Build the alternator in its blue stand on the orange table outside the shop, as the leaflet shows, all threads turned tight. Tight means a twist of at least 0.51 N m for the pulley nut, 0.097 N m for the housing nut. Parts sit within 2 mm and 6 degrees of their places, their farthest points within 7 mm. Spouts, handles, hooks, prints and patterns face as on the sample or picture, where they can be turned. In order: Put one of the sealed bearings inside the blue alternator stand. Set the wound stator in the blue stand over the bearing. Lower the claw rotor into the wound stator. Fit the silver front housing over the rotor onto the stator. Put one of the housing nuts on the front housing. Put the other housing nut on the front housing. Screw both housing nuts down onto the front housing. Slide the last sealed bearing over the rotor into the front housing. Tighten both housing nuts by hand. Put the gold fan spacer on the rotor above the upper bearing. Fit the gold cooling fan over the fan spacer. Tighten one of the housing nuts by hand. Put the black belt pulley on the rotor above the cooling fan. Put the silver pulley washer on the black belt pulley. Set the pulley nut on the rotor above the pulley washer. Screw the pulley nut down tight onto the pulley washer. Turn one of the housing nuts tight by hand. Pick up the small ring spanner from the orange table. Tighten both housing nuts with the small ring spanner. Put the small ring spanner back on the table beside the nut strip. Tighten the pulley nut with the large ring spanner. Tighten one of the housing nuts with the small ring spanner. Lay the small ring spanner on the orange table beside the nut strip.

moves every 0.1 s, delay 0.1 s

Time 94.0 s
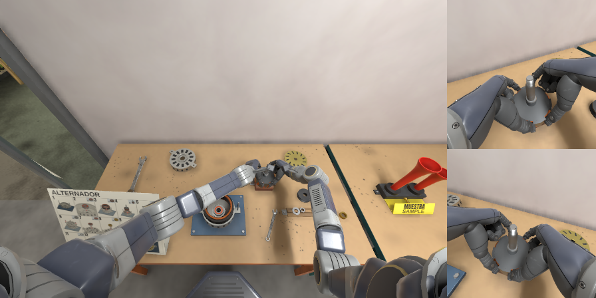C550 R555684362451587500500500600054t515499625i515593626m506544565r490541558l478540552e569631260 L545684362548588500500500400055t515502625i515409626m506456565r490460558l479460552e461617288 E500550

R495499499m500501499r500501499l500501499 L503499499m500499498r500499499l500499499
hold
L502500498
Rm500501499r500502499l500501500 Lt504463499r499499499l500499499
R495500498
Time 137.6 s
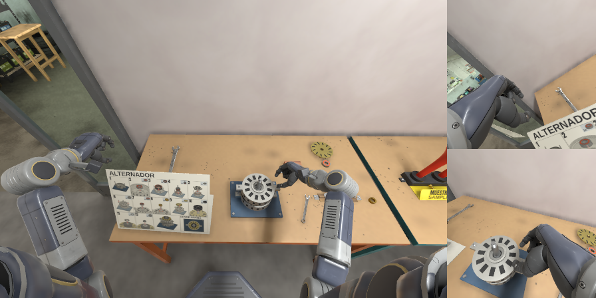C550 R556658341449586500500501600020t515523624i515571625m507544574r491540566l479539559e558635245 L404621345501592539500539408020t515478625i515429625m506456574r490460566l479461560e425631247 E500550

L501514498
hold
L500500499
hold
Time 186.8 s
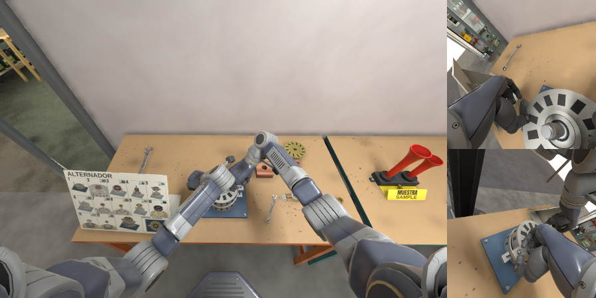C550 R518673340500600500423500436007t517531607i518563608m507543574r490540566l479539559e565614292 L478673340500600501589500455006t518469606i518437608m507457574r490460566l478460559e453630266 E500550

hold
hold
hold
R501502500t500502500i500498500 L501502500499500499500t499499500i500502500
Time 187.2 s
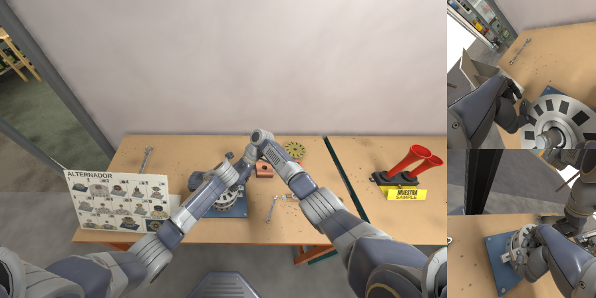C550 R518673340501600500425500434007t517531607i518563608m507543574r490540566l479539559e565614293 L478673340499600500591501458006t518469606i518437608m507457574r490460566l478460559e454630267 E500550

R501504500500500501500t500505500i501495500 L501504500t499495500i500505500
Ri501495500 Li500505500
Ri501494500 Li500505500
Rt500497500i500495500 Lt501503500i501505500
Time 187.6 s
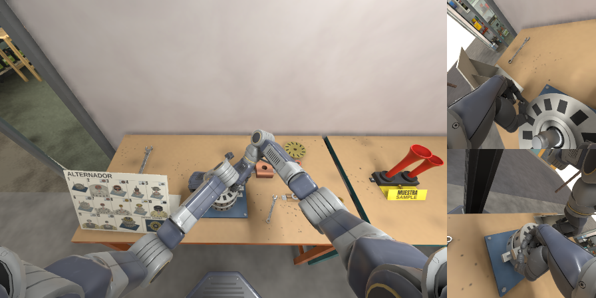C550 R518674340500600500425500434001t517535607i518559608m507543574r490540566l479539559e565614292 L478674340500600499591499458001t517465606i518441608m507457574r490460566l478460559e454630267 E500550

R500499498500504500500t500498499i500498499 L499500499500504500500t500503500i500501500
R501500499500523500500t501503497i501496496m500500498r500500499l500501499 L499501500500523499500t501498498i501503497m500500499r500500499l501500499
R502500500500544500500t501508496i501493495m500500497r500500497l501500497e517526461 L500500500500544499500t500493497i501506496m500500497r500500497l501500497
R502499499500553500500t501508496i501492495m500500497l501500497 L499499499501553500500t501491496i502508495
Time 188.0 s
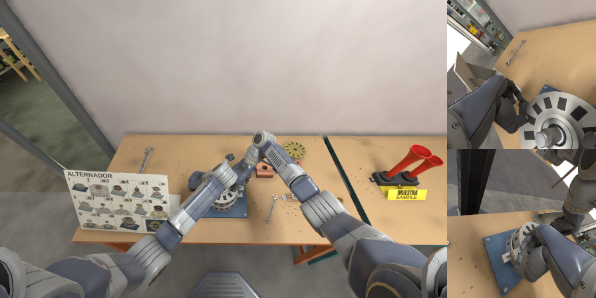C550 R518674340500600500416500445001t517534606i519556608m507543574r490541565l479539559e567617288 L478674340501600499584499446001t518467606i519444608m507456574r490460566l479460559e452631264 E500550

R502499498500553500500t501508497i502491495m500500497r500500497l501500497 L499499499501553500500m500500497r500500497l500500497
R501500498500550500500i502490495m500500497r500500497 L499500499501550500500t500490496i501509496m500500497r500500497
R501500498500546499500m500500497l500500498 L499500500501546500500t501491496m500500497r500500497l500500498
R501500498500543499500m500500497r500500497l500500498 L499500500501543500500m500500497r500500497l501499498
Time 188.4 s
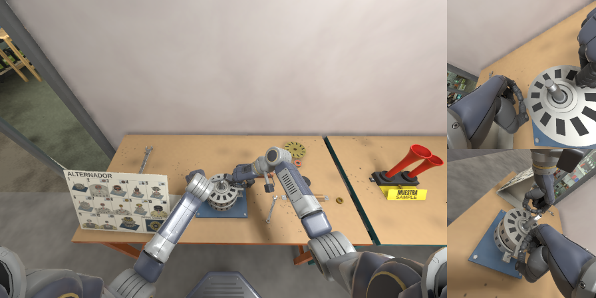C550 R519674341499600500402500520000t517535605i519556608m507543569r490540561l479539555e568629267 L478674341501600499522499403000t518466606i519444608m507456570r490460562l479460556e446635247 E500550

R501500498500542500500i502490494m500500497l500500498 L499500500501543500500t501491495i502509495m500500497r500500497l501499498
R500501498500542500500 L499500500500543500500
R500500498500543499500m500500497r500501498l500501498 L499500500500543499500m500500497r499499498l500500498
R499500497500543499500e485503479 L499500501500543499500
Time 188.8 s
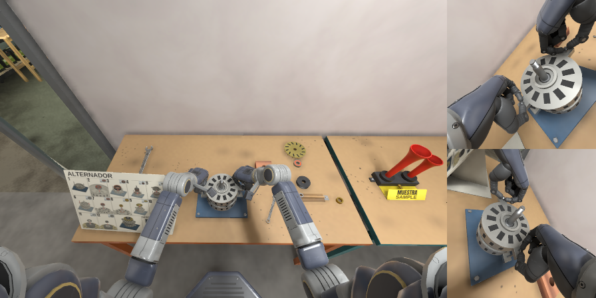C550 R519674341499600499434500575000t517535606i518556608m507543566r490540559l479539553e561634251 L478674341500600499460499409000t518466606i519444608m507456566r491460559l479459553e446635245 E500550

R499500498501538500500 L499500501501539499500
R499500498501523500500m500501499r500501499l500501499 L499500501501524499500m500499499r500499499l500499499
hold
hold
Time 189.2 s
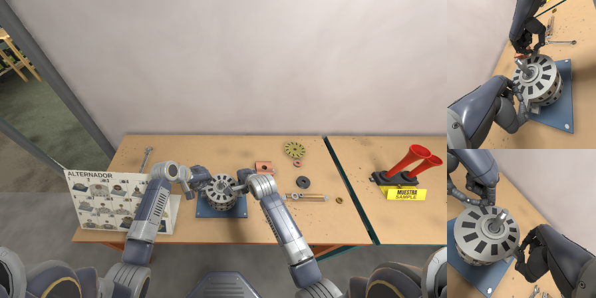C550 R520674341499600500480499598000t517535606i518556608m507544563r490541557l478541551e557635244 L479674342501600500419501441000t518466606i519445608m507456563r490459557l479459552e443634254 E500550

Rr499501499l500501500 L500500499500500500500r500498499
hold
hold
hold
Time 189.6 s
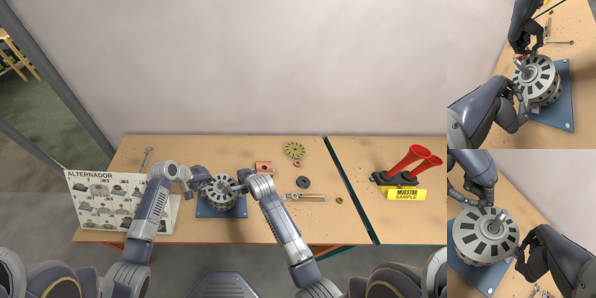C550 R520674341499600500481500598000t517535606i519556608m507544563r490542556l478542551e557635244 L479674342501600500419501442001t518466606i519445608m507455563r490457556l478458551e443634254 E500550

hold
Rt501504498i501494497 L499500500t500495497i500505497
Rt500501500i500499500 L498499500t500499500i500501500
R498498498499500499500t500499500i500501500 L498497501500500501500t500501500i500499500
R497497498499497499500t500497500i500503500 L497496501500497501500t500503501i500497500
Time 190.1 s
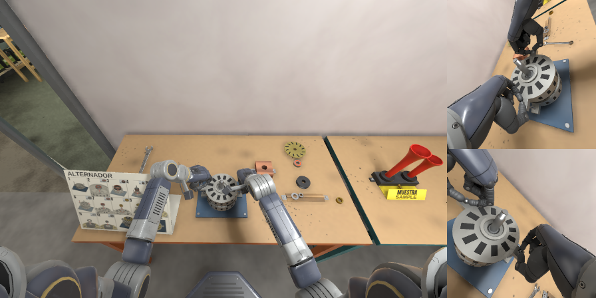C550 R520674341499600500481500598000t517535606i518556609m507544563r490543556l478542551e557635244 L479674342501600500419500442001t518466606i519444608m507455563r490457556l478458551e443634254 E500550

R498497499499481499500t500495500i499504499 L498497499500481501500t500505501i500496500
R499498500500464500500t500497500i499506499m500499502r500499502l500499501e509499512 L499498497500465500500t500503500i499494500m500501505r500501502l500502502
R501499500500457500500m500499506r500499504l501498503 L500498497500457500500t500500499m500502507r500502506l500502505
R502500499500457500500i500502500l501498506e519495527 L500499498500456500500m500501507r500501504l501502505
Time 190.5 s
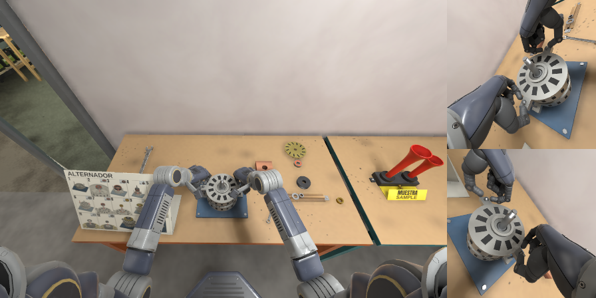C550 R519673341501600499448501585007t517531606i518562608m507544564r490542557l478541552e559634247 L478673341500600499444499417007t518470607i518439608m507456566r490458557l478460552e445634249 E500550

R500499500500457501500m500500506r500499506l501499503 L501500499501457501500m500500506r500501502l500500502
R500499500500456501500t501500501m500500506l500500502 L500500499501457501500r500500502l500500502
R498499500499455501500r500499505l500500502 L500499498500455500500
R498499499499453501500r500500502 L499499498501452500500r500500502
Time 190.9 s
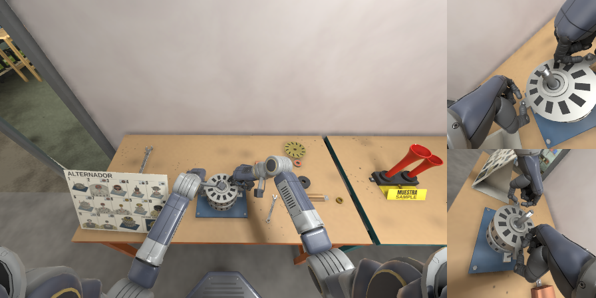C550 R519673341501600499407501536007t517531606i518563608m507543573r490540564l478540556e566631260 L478673341500600499505499400006t518469606i518437608m507457573r490459562l478461557e446635244 E500550

R498499499500449501500r500500502 L499499499501448501500m499500501r500500502l501500502
R499499499500446501500l501500502 L500499498500445500500e516493543
R499499499500445501500 L500499498500444500500r500500502
R498498499500455501500 L501499498500454501500l500500501
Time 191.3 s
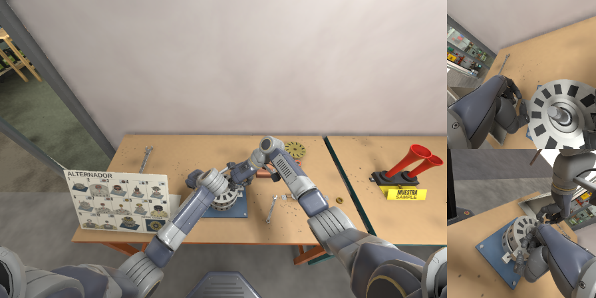C550 R518673341501600499408500460007t518531607i518563608m507543574r490540566l479540559e570621282 L478673340500600500574499432006t518469606i518437608m506457574r490459564l479461559e449633257 E500550

R498498498500477500500 L500498498500476501500
R499499497500493500500 Lr500501501
hold
hold
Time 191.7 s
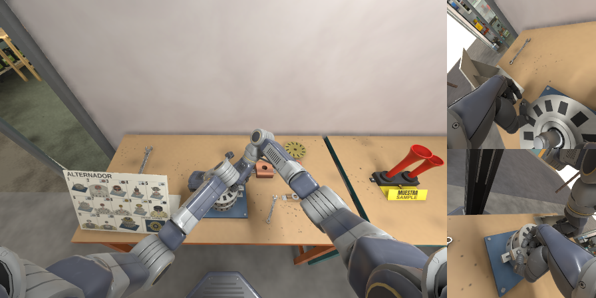C550 R518673340500600499425500433007t518531607i518563608m507543574r490540566l479540559e566613292 L478673340499600500591501459006t518469606i518437608m506457574r490460566l479461559e455630266 E500550

hold
R501503500t500503500i500497500 L500503500t499497501i500504500
R502504500501501500500t500505500i501495500 L500505500500500499500t499495500i500505500
Ri501495500 Lt500496500i501505500
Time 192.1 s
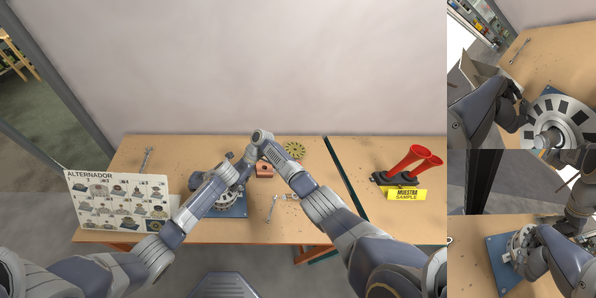C550 R518674340500600499425500434004t518533607i518561608m507543574r490540566l479540559e566613293 L478673340500600500591500458004t517467607i518439608m506457574r490460566l479461559e455630266 E500550

R500500498i501495500 Lt500499500i500506500
Ri500495500 Lt500503500i500506500
R500500499500504500500t500499499i500498499 L499500499500504500500t500502500i500501499
R500501500500523500500t501503497i501496497m500500498r500500497l500500498 L499501500500523500500t501498498i501503497m500499499r500500499l500500499
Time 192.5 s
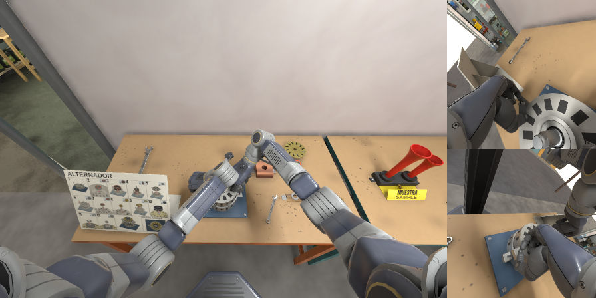C550 R518674340500600500424500435000t517535607i519557609m507543574r490540566l479540559e566613292 L478674340500600500591500458001t517467607i518444609m506457574r490460566l479461559e455630266 E500550

R501501500500544499500t501507495i501493495m500500497 L500501500500544500500t501496498i501503497m500500498r500500497l500500498
R502499499501553500500m500500497r500500497l501500497 L500499499500553500500t501495498i501504498m500500497l501500497
R502499499501553500500t501509496i502491495m500500497r500500497 L499499500500553500500m500500497r500500497
R502499499500550500500m500500497r500500497l501501498 L499500500501550499500t500495498i501506498m500500497r500500497l500499498
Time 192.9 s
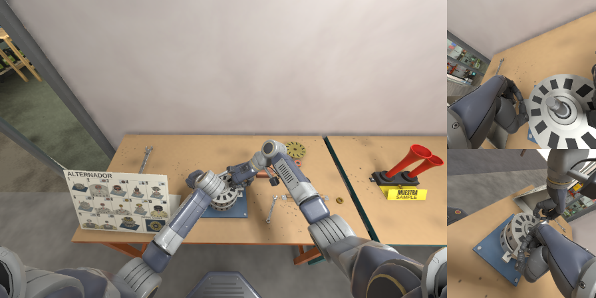C550 R519674341501600500400501491000t518536605i518557608m507543571r490540563l479540556e570623278 L478674340500600499549499413001t518466606i519444608m506457571r490460563l479461557e448634254 E500550

R501500499500546500500i502490495m500500497r500500497l500500498 L499500500501546499500t500494497i501507497m500500497l500499498
R501500498500544500500m500500497r500500497l500500498 L500500500501544500500t500493497m500500497r500499498l500499498
R500500498501543500500 L500500500501543500500i501508496m500500497r499499498l500499498
R500500498501543500500m500500497r500501497l500501498 L499500500500543499500t501492496l500499498
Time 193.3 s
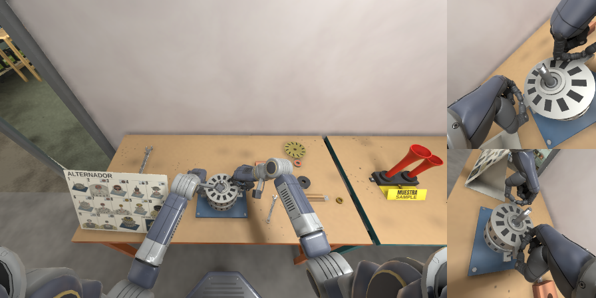C550 R519674341500600500418500557000t518536606i520557608m507543567r490540560l479540554e565632258 L478674341500600499482499402000t517466606i519444608m506457567r491459560l479460554e447635244 E500550

R500500498500543500500 L499500501500543499500t501491496i501509495m500499498r500499498l500499498
R499500498500543500500 L499500501500543499500
R499500498501539499500i501490494m500501498r500501499l500501499 L499500500501539499500t501490495m500499498r500499498l500500498
R499500499501524500500 L499500500501524500500
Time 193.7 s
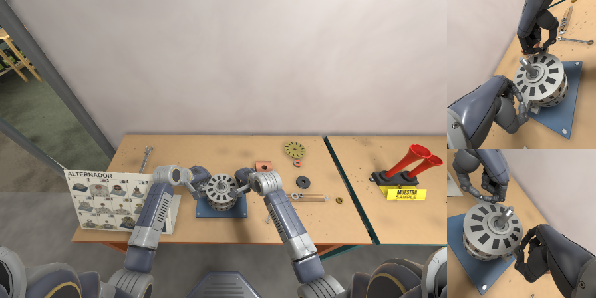C550 R520674341500600500467500594000t518536606i519556608m507543564r490541557l478541552e558635247 L478674342500600499428500431001t518466607i519445608m506456565r490458558l478458552e445634250 E500550

hold
Rt501508497r500501499 Lm500500499r500499499
R499500499500500499500
hold
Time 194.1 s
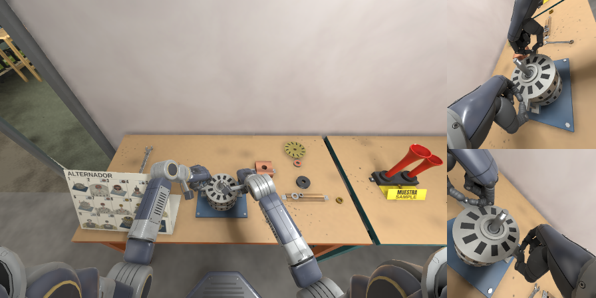C550 R520674341500600501481499598000t518535606i519556608m507544563r490542556l478542551e558635245 L479674342500600500419500442001t518466606i519445608m506455563r490457556l478459551e444634254 E500550

hold
Rt501506497i501493496 Lt500493496i501507496
Rt500502499i500498499 L498500500499500500500t500498499i500502499
R498499499499500500500t500499500i500501500 L498498500t500501500i500499500
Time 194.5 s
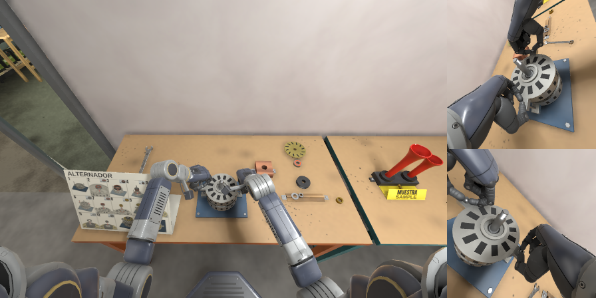C550 R520674341500600500481500598000t518535606i518556608m507544563r490542556l478542551e558635245 L479674342500600500419500442001t518466606i519444608m506455563r490457556l478459551e444634254 E500550

R498497499499497500500t500497500i500503500 L498496500500497500500t500503500i500498500
R498497499499481500500t500496501i500504500 L498497500500481500500t500504501i500496500
R499498499500465500500t500496500i499506500m500500502r500499502l500499501 L499498498499465500500t500504500i499494500m500501503r500501502l500501501
R501498499500458501500t500499500m500499506r500497503l500500503e513497518 L500499497500457500500t500501500m500500506r500502504l501503503
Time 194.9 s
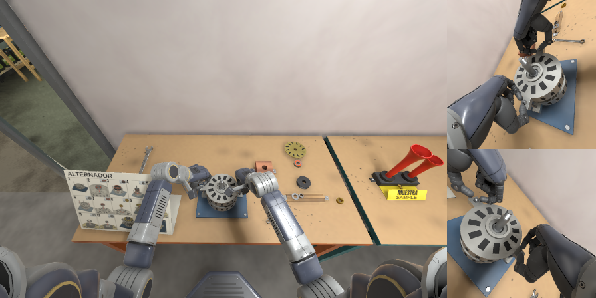C550 R519673340501600499462501593005t517532606i518560608m507544563r490542556l478542551e559635246 L478673342500600499431499427005t518469607i518441608m506455563r490457556l478459551e445634252 E500550

R501498500500456501500m500498507r500499506l501498505 L501499498501456500500m500501507r500501503l501502505
R501500500500456501500m499499507r500499504l500499503 L501499498500457500500t500499500m500500506r500501506
R499500500500456501500m499500505r500500503l501498503 L500499499500457501500m500500502
R499499500500456501500i500499499r500500502l501499503 L499500499500455501500m500500502r500501505l500500502
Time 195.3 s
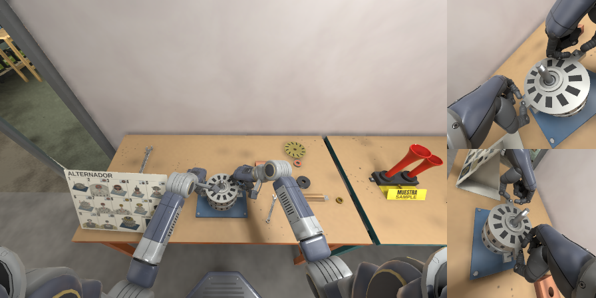C550 R519673341500600499414501551006t517532606i518563608m506543571r490540562l478540556e564633257 L478673341501600499489499401007t518469607i518437608m506457571r490459562l479461556e447635244 E500550

R498499499500454500500m500501502r500500502 L499499499501453500500m500500502r500500502
R498499498500450500500r500500502l500500502 L499499498501450500500r500500502l500500502
R498499498500447501500r500500502 L500499498500447501500m500500502e510493545
R498498499500446501500 L500499498500445501500l501500502
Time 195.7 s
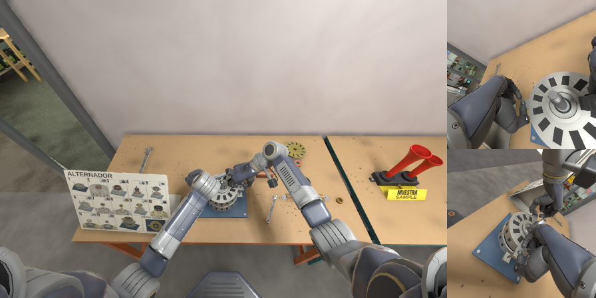C550 R519673341501600499402501481007t517532606i518563608m506543574r490540565l479539559e571624276 L478673341501600500557499418007t518469607i518437608m506457573r490460566l478461558e448634251 E500550

R499498499500454501500 L499498499500452501500
R499498499500475501500 L500499498499474500500l500500501
R499499498500492500500 L500499497499492500500
hold
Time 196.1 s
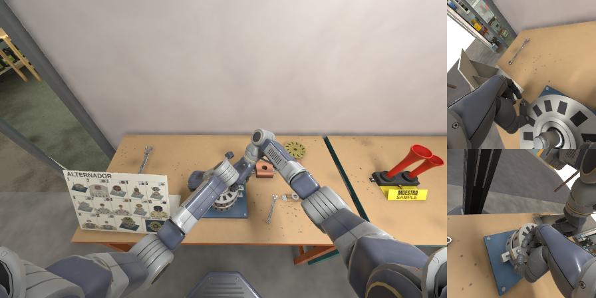C550 R518673340500600499425499434007t517532606i518563608m506543574r490540565l479539559e566613292 L478673340500600499591500458007t518469607i518437608m506457574r490460566l479461560e454630266 E500550

hold
hold
R501503499t500502500i500498500 L500503501500500499500t500497500i501503500
R501505499t500505500i500495500 L500504501t500495500i501506500
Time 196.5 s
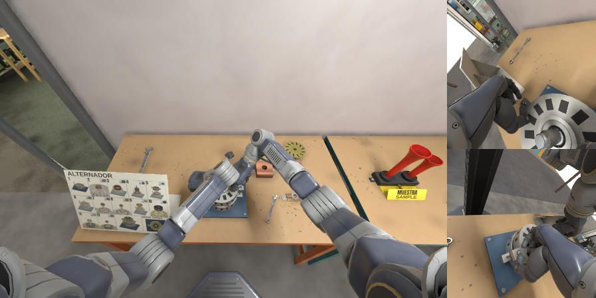C550 R518673341500600499425500434006t517532606i518563608m506543574r490540565l479539559e566613293 L478673340500600499591500459007t518469607i518437608m506457574r490460566l478461560e455630267 E500550

L499503499
Ri501495500 Li501506500
Rt500497500i501495500 Lt500503500i501506500
R499500499501504500500i500499500 L499500499500504500500t500502499i500501499
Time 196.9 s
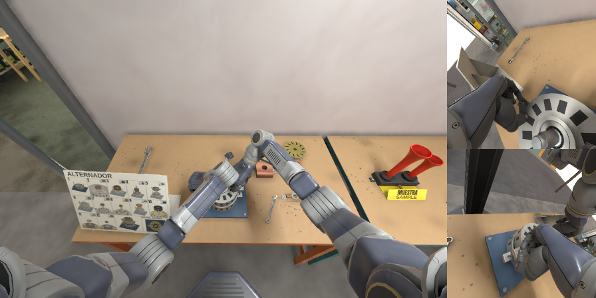C550 R518674340500600499425500434000t517535606i519558608m506543574r490540565l479539559e566613293 L478674340500600500591499459000t518466607i519444609m506457574r490460566l478461560e454630267 E500550

R500500499501524500500t501502498i500498498 L499500499500524500500t500497498i500503497m500500499r500500498l500499499
R502500500500544500500t501504498i501497497m500500497r500501498l500501498e518526461 L500500499500544500500t500493496i501506495m500500497r500500497l501500497
R502499499500553500500t501505498i501495497r500500497l501500497 L500500499501553500500t500492496i501507496l501499497
R502499498500553500500i501494497m500500497l501500497 L499500499501554500500t500491495i501509495m500500497r500500497
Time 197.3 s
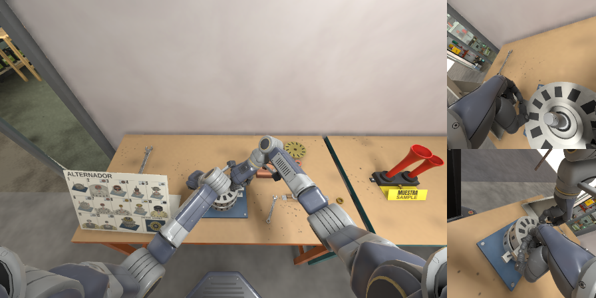C550 R519674340500600500404500472000t517535605i519557608m506544572r490541564l479540558e570619283 L478674340501600499565499424001t518466606i519444608m506457572r490460564l479461558e450633259 E500550

R501500498500549500500t501505498i501493497m500500497r500500497l500500498 L499500499501550500500t501491495m500500497r500500497l501500498
R501500499500545500500t501506498i501492496m500500497r500500497l500500498 L498500499500545500500i502510495m500500497r500500497l500500498
R501500498501543500500i502491496m500500497l500500498 L498500500500543500500m500500497r500500497l500500498
R501500498501543499500t501507497i502491495m500500497r499501497l500501498 L499500500501543499500
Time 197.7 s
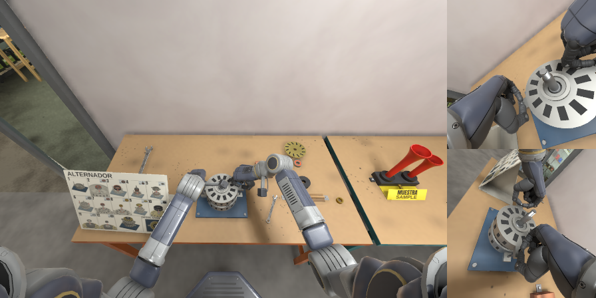C550 R519674341500600499410500543000t518535606i518557608m506544568r491540561l479539555e568630262 L478674341500600499498499400000t518466606i519444608m506457568r491460561l479460555e446635245 E500550

R500501498500543499500t501508496i502490494m500500497l500501498 L498500500501543499500m500500497r500499497l500499498
R499501498500542500500m500500497r500501498l500501498 L498500501501544500500
R499501498500542500500e484503480 L499500501501544500500t500491495m500500497l500499498
R499500498500539500500m500501498r500501498l500501498 L499500501500539499500m500499498r499499498
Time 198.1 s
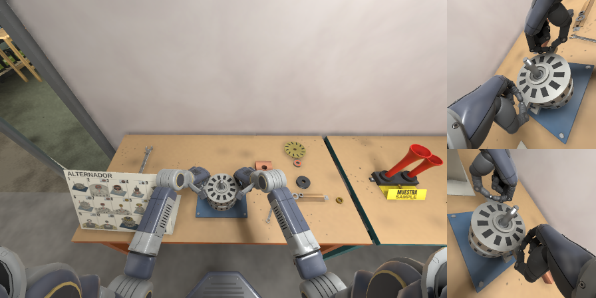C550 R519674341499600500453500589000t518535606i519557608m506544564r490541558l478541552e560634248 L478674342500600500438500421000t518466606i519445608m506457565r491459558l479459553e446635247 E500550

R499500499500523499500 L498500501500523499500
R498500499500507499500 L498500501500508499500
hold
Rr500501499 L498500501500500500500m500499499r500498499l500499499
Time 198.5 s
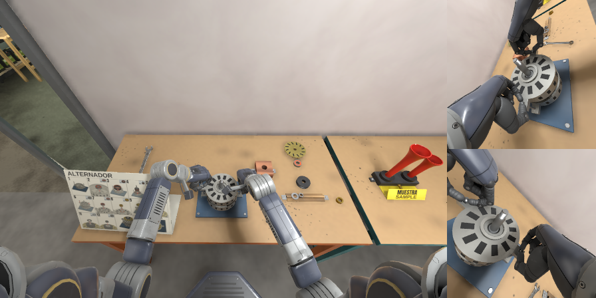C550 R520674341500600500481500598001t518535606i519557608m506545563r490542556l478542551e557635245 L479674342501600500419501442001t518466606i519445608m506456563r490458556l478459552e444634254 E500550

L500500499
R498500499500500500500
hold
hold
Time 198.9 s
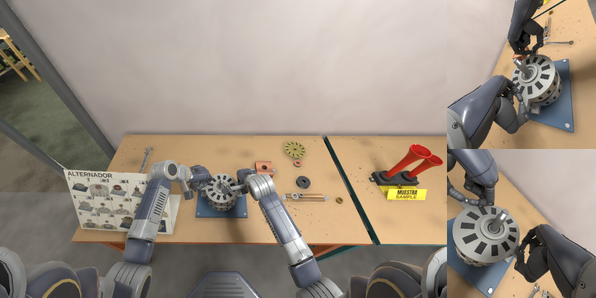C550 R520674341500600500481500598001t518535606i519556608m506545563r490543555l478542551e557635245 L479674342501600500419501442001t518466606i519445608m506455562r490457555l478458551e444634254 E500550

Rt501507497i501492496 L498500500t500492496i501508496
Rt500503499i500497498 L498500501t500497499i501503499
R498498499t500499500i500501500 L497498501500500501500t500501500i500499500
R498497499499497499500t500498500i500502500 L497496501500497501500t500502500i500498500
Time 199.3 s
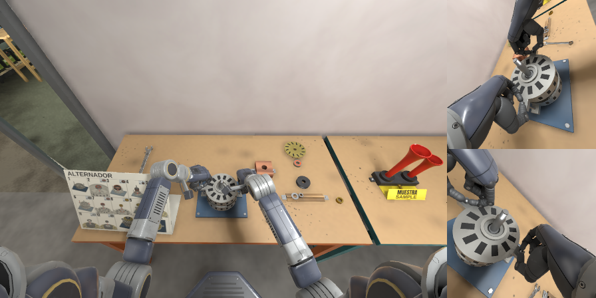C550 R519674341500600500481500598001t517535606i519557608m506545563r490543555l478542551e557635245 L479674342501600500419500442001t518466607i519445608m506455562r490457555l478458551e444634254 E500550

R498497499499481499500t500496501i500504500 L497496500500481501500t500504500i499496500
R499498499500465500500t500497500i499506500m500499503r500499502l500499502e510499511 L498498498501465500500t500504500i499493500m500501503r500501502l500501501
R501499499500457500500i499504500m500499507r500499504l500499503 L500499497501458500500t499501500m500501506r500504504l501503503
R502499499500456500500m500498507r500498507l501497504 L501499497501456500500r500501505l500501504
